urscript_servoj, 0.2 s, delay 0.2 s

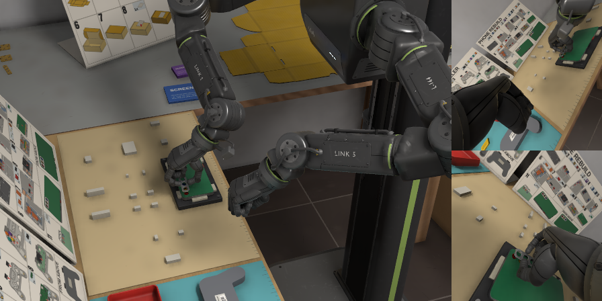R joints 78 5 -117 95 37 -78 116, 467 51 36, 0 0 -100, 99 -12 1, 5, tips 14 26 91, 15 51 91, 6 36 59, -8 34 51, -18 34 47. L joints 96 86 -123 134 44 -40 45, 396 273 126, 0 0 -100, -92 39 0, 0, tips 18 -37 67, 14 -41 105, 5 -37 63, -9 -33 56, -19 -32 50. Torso joints 816. Base. Camera 749 1248 1084, -24 -75 -61, -95 31 0
servoj([1.3615, 0.0906, -2.0363, 1.6649, 0.6420, -1.3540, 2.0296]) # right
rq_move(239) # right
set_thumb([0.014, 0.026, 0.091]) # right
set_index([0.015, 0.051, 0.091]) # right
set_middle([0.006, 0.036, 0.059]) # right
set_ring([-0.008, 0.034, 0.051]) # right
set_little([-0.018, 0.034, 0.047]) # right
servoj([1.6723, 1.4947, -2.1546, 2.3321, 0.7599, -0.6901, 0.7837]) # left
rq_move(255) # left
set_thumb([0.018, -0.037, 0.067]) # left
set_index([0.014, -0.041, 0.105]) # left
set_middle([0.005, -0.037, 0.063]) # left
set_ring([-0.009, -0.033, 0.056]) # left
set_little([-0.019, -0.032, 0.050]) # left
set_torso([0.816])
set_base([0.000, 0.000, 0.0000])

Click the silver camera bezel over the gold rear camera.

servoj([1.3403, 0.0811, -2.0432, 1.6460, 0.6272, -1.3474, 2.0353]) # right
rq_move(248) # right
set_thumb([0.015, 0.028, 0.090]) # right
set_index([0.015, 0.048, 0.091]) # right
set_little([-0.017, 0.034, 0.047]) # right
set_index([0.014, -0.040, 0.105]) # left
set_middle([0.005, -0.036, 0.063]) # left
set_base([0.000, 0.000, 0.0002])
